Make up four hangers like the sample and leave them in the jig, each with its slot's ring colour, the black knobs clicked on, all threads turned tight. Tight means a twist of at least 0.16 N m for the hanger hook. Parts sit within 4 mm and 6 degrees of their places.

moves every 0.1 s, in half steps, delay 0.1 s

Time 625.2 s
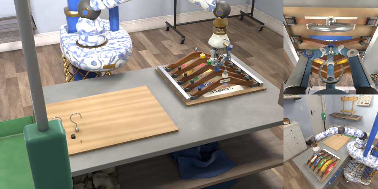C530 R577700653500600500402500518010t500487646i513507646m489505646e506616687

R500502500500502500500t500499500i501500500m500500499
Rt500499500i501500500m499500500
R500500500500492500500t500498500i502501500m499501500
R500500500500452500500t500498500i502501500m498501500
R500498500500412500500t500498500
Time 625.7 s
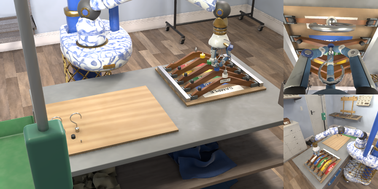C530 R577700653500600500401500511014t500485646i515508646m488506646e506617686

R499498498500394500500
R499498498500392500500
R500500500502392499500m498502500
R500500500502392499500
R500498500499392498500t500499500
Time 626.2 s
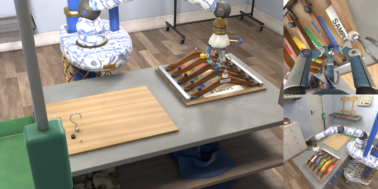C530 R577700653500600500438500422018t500483646i516508646m486507646e504616682

R499498498499392498500i500501500
R500498500500392500500
R500498500500392500500
R500500500502392499500
R499500498500392500500
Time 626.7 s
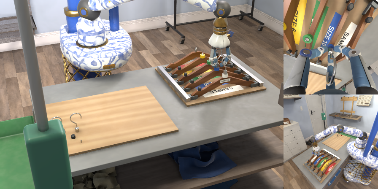C530 R578700653500600499537499407020t500482646i516509646m485508646e503616679

R500500500500392500500
R498498501500392500500
R499498498500392500500
R499498498500392500500
R500500500500392500500
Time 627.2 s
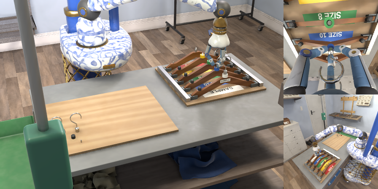C530 R577700653500600499599499485020t500482646i516509646m485508646e501617674

R500500500500392500500e494510478
R500498500500392500500
R500498500500394500500
R498500501500392500500
R500500500500392500500
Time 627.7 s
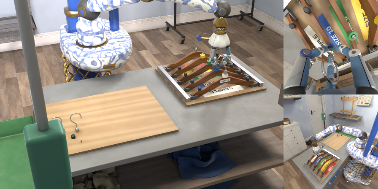C530 R577700653500600499571500571020t500482646i516509646m485508646e500619670

R500498500500392500500
R498500501502392499500
R498500501502392499500
R500498500500392500500
R500498500500392500500
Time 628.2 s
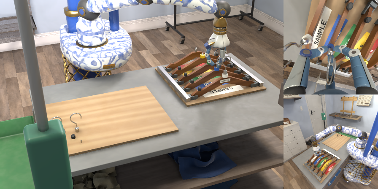C530 R577699653500600500464500593020t500482646i516509646m485508646e499621666

R500500500500394500500
R500500500499402498500
R500498500500416497500
R499498498500450500500
R499500498500484500500
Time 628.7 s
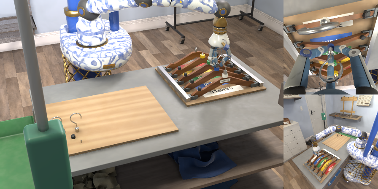C530 R577699653500600500405501531020t500482646i516509646m485508646e498623664

hold
R500500500500500500500
hold
hold
Rt500502500i498499500m501500500
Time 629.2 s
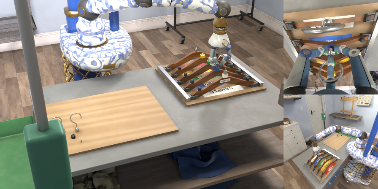C530 R577699653500600499404500528020t500482646i516509646m485508646e498623664

R500498500500498500500t500504500i496498500m503499500
hold
Rt500504500i496498500m503498500
R498500501500504500500t500499500i496498500m499500500
R498500501500516500500t500501500i499499500m500499500
R500500500500552500500t500504498i496497497m505497497
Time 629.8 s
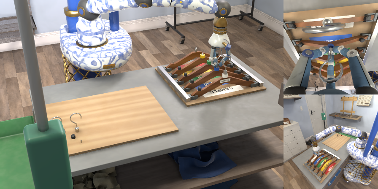C530 R577699653500600499404500528014t500485647i512507647m486508647e498623664

R500500500500590500500t500507497i493496495m508495496e501498504
R500500500500606500500t500507497i491496495m509495496
R499498498500608500500t500507497m509493496
R500498500500608500500t500507497i490498496m509492495
R500500500500608500500m508491494
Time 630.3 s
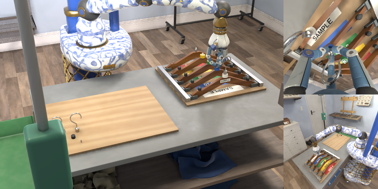C530 R577700653500600500453501588011t500487646i511504645m488509646e498622665

R500498500501608502500i489499495
R500498500501608502500t500507496
R500500500498608501500
R498500501498608501500
R500498503500608500500
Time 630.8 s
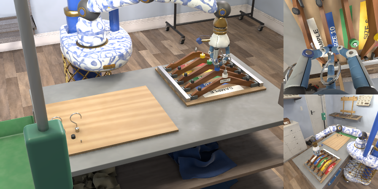C530 R577700653500600500552500585010t500487646i511505645m488508646e500620669

R500498500500608500500i490500496m508491495
R499500498500608500500
R499500498500610500500
R500498500500608500500e505498506
R500498500500608500500
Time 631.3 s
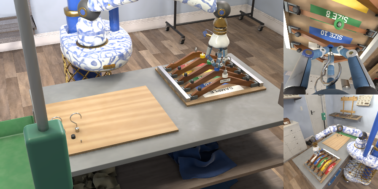C530 R577700653500600500600500497010t500487645i510505645m487508646e501617673

R499500498500608500500
R498500501501608502500t500507497i490500496m509490494
R497500500501608502500
R497500500500608500500
R497502500498608501500
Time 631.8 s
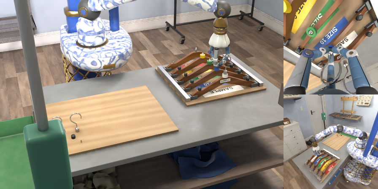C530 R578700653500600500548500412010t500487646i510506646m487508646e502617677

R499502498500608503500
R499502498500608500500
R498500501500608500500
R498500501500608500500i493496496m508491495
R500500500500608500500
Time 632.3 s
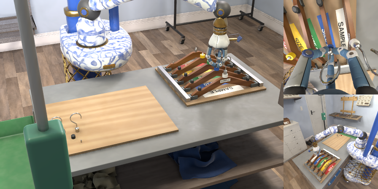C530 R577700653500600500449500414010t500486646i508509645m488507645e504616681

R500500500500610500500
R501500502500608500500i494495497
R500500500500598503500
R500500500500584503500
R500500500500550500500i494494496m507491495
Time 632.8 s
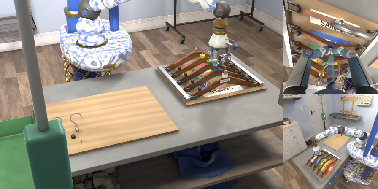C530 R577700653500600500400500498010t500486646i509508646m488507645e505617686

hold
hold
hold
R500500500500502500500t500504498i497497498m504495498
Rt500499500i499500500m501500500
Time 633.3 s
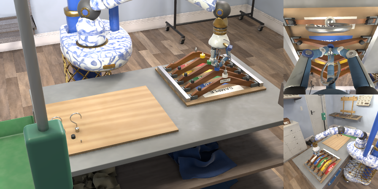C530 R577700653500600500402500520010t500486646i509507646m489507645e506617686

Ri501500500m499500500
R500500500500490500500t500499500i501501500m498501500
R500500500500452500500t500498500i502501500m498501500
R500500500500412500500m498501500
R500500500499396498500m499500500
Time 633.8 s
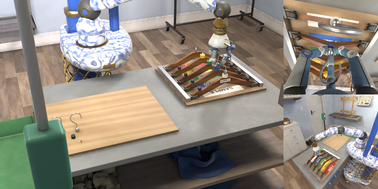C530 R577700653500600500400500495016t500483647i511509646m487509646e505617686

R500498500499392498500
R498498501500392500500
R499498498500392500500i502501500
R499498498502392499500
R500498500500392500500
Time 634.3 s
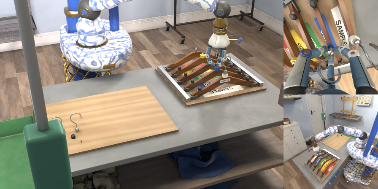C530 R577700653500600499453500411017t500482647i513510646m486509646e504616682

R500500500500392500500i502500500m499500500
R500500500500392500500
R500498500502392499500t500499500i502499500
R500498500502392499500m499501501
R499500498500392500500
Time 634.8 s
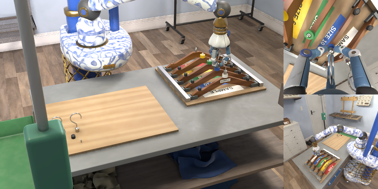C530 R578700653500600500553500415019t500482646i515509646m485509646e502616678

R497500500500392500500
R498498501500392500500e493506480
R500498500500392500500
R500500500500392500500
R500500500500392500500
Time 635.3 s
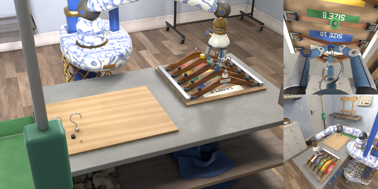C530 R577700653500600500600500493021t500481647i516509646m484510647e501618673

R500500500500392500500
R499500498502394499500
R499498498502392499500
R499498498500392500500
R500498500499392498500
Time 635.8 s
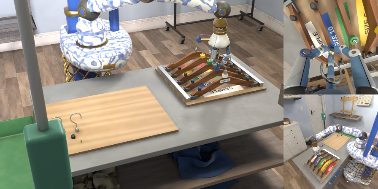C530 R577700653500600500547500588021t500481647i516509646m484510647e499620669

R500500500499392498500
R500500500500392500500
R500500500500392500500
R500498500500392500500
R498498501500394500500
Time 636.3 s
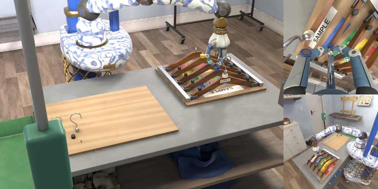C530 R577699653500600500448500585021t500481647i516509646m484510647e499622666

R498500501500400500500
R500500500502412499500
R500498500502446499500
R499500498
hold
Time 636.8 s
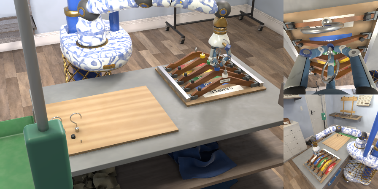C530 R577699653500600500404500529021t500481647i516509646m484510647e498623664

R500500500
R500498500500500500500t500503500i498499500m503498500
R500498500500498500500t500505500i496498500m505497500
Rt500505500m505497500
Rt500501500i496498500m503498500
Rt500499499i496498500m500499499
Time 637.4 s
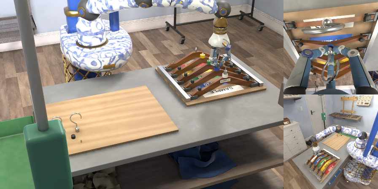C530 R577699653500600500404500528015t500484647i513508646m487508647e498623664

R500500500500504500500i496498500
R500500500500516500500t500502499i499499499m503498498e499504496
R500500500500552500500t500506498i496498497m508495496
R498500501500588500500t500508497i493496495m511493495
R498500501498604501500t500508497i492496496
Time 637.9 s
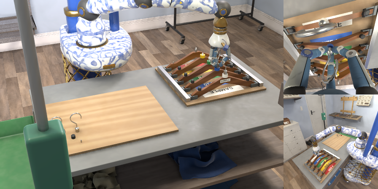C530 R577699653500600500411500546012t500484646i511506646m488508647e498624664

R500500500498608501500t500508496i491497495m508492495
R500500500500610500500t500509496i489497495m508491495
R500500500500608500500t500510496i488497494m508490494
R500500500500608500500
R500500500500608500500m508489494
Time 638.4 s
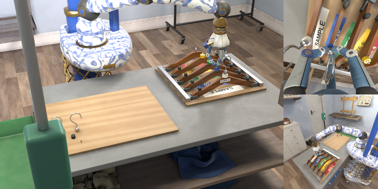C530 R577700653500600500493500600010t500485646i511505646m490509646e499621667

R500500500501608502500
R499500498501608502500
R500500500498608501500
R497500500498608501500e504496507
R497500500500608500500
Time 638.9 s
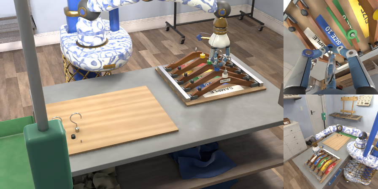C530 R578700653500600500583500557010t500486646i510506646m490509646e500619671

R499500498500610500500
R499500498500610500500i490497495m509488493
R499500498500608500500
R497500500501608502500
R497500500501608502500
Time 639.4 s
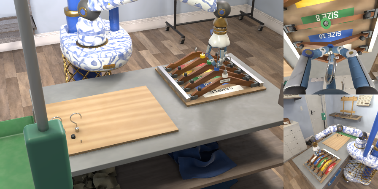C530 R578700653501600499590499457010t500486646i511506646m490509646e501617674

R499502498500608500500t501508496i488497495m508487494
R499502498500608500500
R498500501500608500500
R498502501498608501500
R498502501500608503500t501510495i489498495
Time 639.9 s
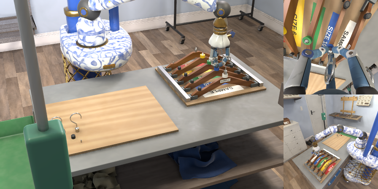C530 R578700653501600500508500400010t500485646i510506646m489507647e503616679

R500502500501608502500
R500502500500608500500
R500502500500608500500
R500502500500608500500
R501502502500606500500t501509496i491497496m510489493
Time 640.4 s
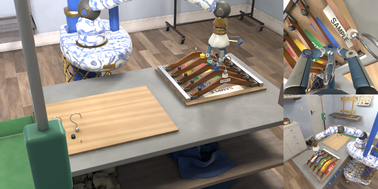C530 R577700653500600500424500435010t500485646i509506646m489507647e504616683

R501502502498598501500
R501502502498584501500
R501502502500550500500
hold
R500502500
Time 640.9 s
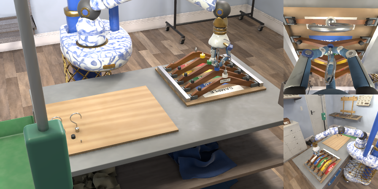C530 R577700653500600500402500520010t500486646i510506646m489507647e506616687

hold
Rt501507497i493498497m508492495
R500502500500500500500t500502499i497499499m503497498
Rt500499500i501500500m499500500
Rt500499500i501501500m499500500
R500502500500490500500t500498500i501501500m498500500
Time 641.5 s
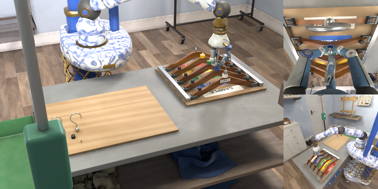C530 R577700653500600500402500521013t500484646i511506647m488508647e506616687

R500500500500452500500t500498500i502501500m498501500
R500500500500412500500t500497500i502501500m498501500
R500498500500394500500t500498500i502501500m498501500
R500498500500392500500t500501500i503502500m498501500
R500498500502392499500t500501500
